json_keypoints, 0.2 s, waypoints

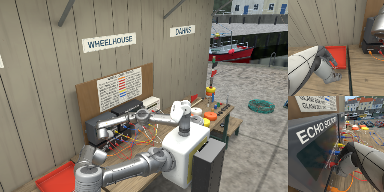R 788 33 182, 62 -3 -78, -5 -100 0, 0, tips 17 40 133, 17 64 135, 7 49 67, -11 47 60. L 497 344 253, 17 -39 -91, -91 -41 0, 16, tips 15 -28 134, 16 -74 135, 7 -47 80, -11 -44 71. Base. Camera -442 903 1168, 61 -69 -38, -76 -65 -3
{"right": {"points": [713.8, 36.7, 276.4, 788.6, 43.2, 182.3, 787.7, 23.1, 182.3], "thumb": [16.9, 40.2, 133.1], "index": [16.9, 64.2, 135.1], "middle": [7.1, 48.8, 67.4], "ring": [-11.0, 47.0, 60.1]}, "left": {"points": [476.4, 390.6, 362.0, 480.7, 336.9, 253.3, 513.5, 351.7, 253.2], "thumb": [14.9, -28.3, 134.4], "index": [16.5, -73.9, 135.0], "middle": [7.1, -47.3, 80.0], "ring": [-10.8, -43.7, 70.9]}, "base": [0.0, 0.0, 0.000]}

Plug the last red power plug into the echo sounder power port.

{"right": {"points": [718.7, 36.0, 274.8, 794.1, 42.4, 181.2, 793.2, 22.4, 181.2], "thumb": [18.9, 59.2, 125.1], "index": [20.9, 43.7, 126.6], "middle": [7.0, 48.9, 67.0], "ring": [-11.0, 47.0, 60.2]}, "left": {"points": [478.1, 390.9, 361.2, 482.2, 337.2, 252.5, 515.0, 351.9, 252.4], "thumb": [15.1, -28.3, 134.4], "index": [16.4, -73.6, 135.0], "middle": [7.0, -47.5, 80.1], "ring": [-10.8, -43.5, 70.4]}, "base": [0.2, 0.0, 0.000]}
